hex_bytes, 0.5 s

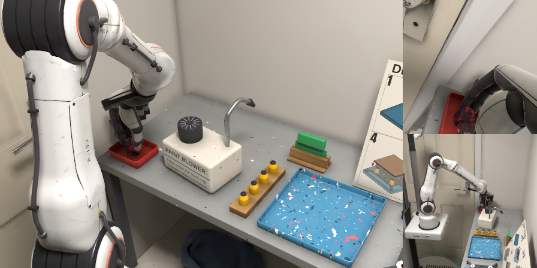R -230 705 991, 1 100 -1, -59 1 81, 29, tips 21 40 177, 34 91 178, 9 90 178, -15 61 79, -31 60 72. Base. Camera 1603, -4 57 82, 100 6 0

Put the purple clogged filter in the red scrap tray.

8067FA8597FA805804E407FD78A81A81182F80C80083F816800800800800800800800800800
